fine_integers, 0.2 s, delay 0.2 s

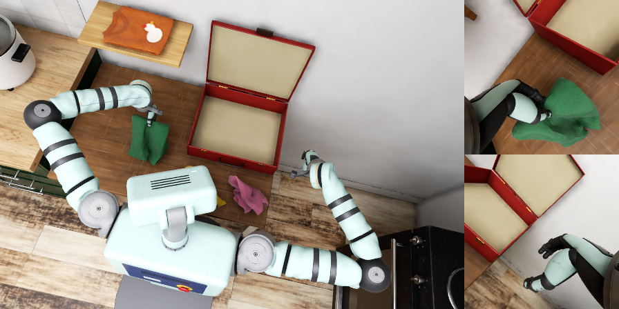R 426 -354 1043, 0 0 -100, 100 0 0, 52, tips 13 7 105, 18 72 105, 3 72 105. L 475 245 947, -48 0 -88, -88 0 48, 1, tips 13 -33 104, 19 -47 105, 3 -46 105. Base. Camera -37 -70 2036, 40 -2 -92, 23 -97 12
42574,-35393,104329,-22211,-22198,62,5242,1251,691,10458,1804,7211,10531,298,7176,10543,47484,24477,94696,19399,-19362,-4975,109,1312,-3288,10421,1945,-4689,10519,291,-4626,10510,0,0,0

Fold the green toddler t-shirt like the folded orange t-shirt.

42593,-35402,104318,-22203,-22192,49,5278,1261,746,10455,1800,7233,10530,302,7197,10546,49833,24478,93015,19418,-19381,-4940,0,1629,-6215,8893,1582,-2790,9543,361,-3646,10024,0,-15,-2
